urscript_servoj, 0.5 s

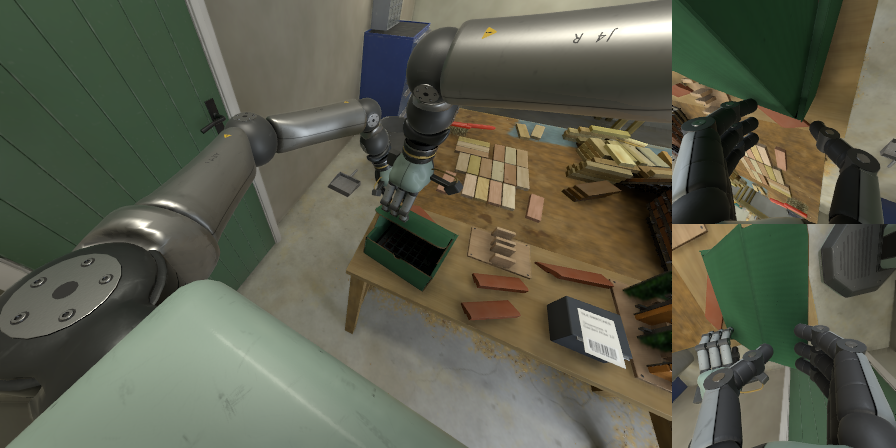R joints 123 -6 -112 82 -69 32 8, 523 92 283, 7 0 -100, -98 17 -7, 24, tips 0 -22 145, 23 20 147, 0 20 147, -23 20 147. L joints 84 31 -88 65 -63 12 29, 700 131 136, 17 -44 -88, 16 89 -42, 60, tips 0 40 145, 23 -38 146, 0 -38 147, -23 -38 147. Torso joints 729. Base. Camera 122 40 670, 54 32 -78, 50 -86 0
servoj([2.1512, -0.1131, -1.9529, 1.4231, -1.2070, 0.5576, 0.1466]) # right
rq_move(207) # right
set_thumb([0.000, -0.022, 0.145]) # right
set_index([0.023, 0.020, 0.147]) # right
set_middle([0.000, 0.020, 0.147]) # right
set_ring([-0.023, 0.020, 0.147]) # right
servoj([1.4718, 0.5399, -1.5444, 1.1408, -1.0973, 0.2058, 0.5053]) # left
rq_move(134) # left
set_thumb([0.000, 0.040, 0.145]) # left
set_index([0.023, -0.038, 0.146]) # left
set_middle([0.000, -0.038, 0.147]) # left
set_ring([-0.023, -0.038, 0.147]) # left
set_torso([0.729])
set_base([0.000, 0.000, 0.0000])

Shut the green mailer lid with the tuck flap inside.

servoj([2.0660, -0.0914, -1.8519, 1.5684, -1.2014, 0.5645, 0.2973]) # right
set_index([0.023, 0.021, 0.146]) # right
servoj([1.4703, 0.5341, -1.5455, 1.1349, -1.0952, 0.2051, 0.5047]) # left
rq_move(132) # left
set_index([0.023, -0.037, 0.147]) # left
set_base([0.000, 0.000, 0.0002])
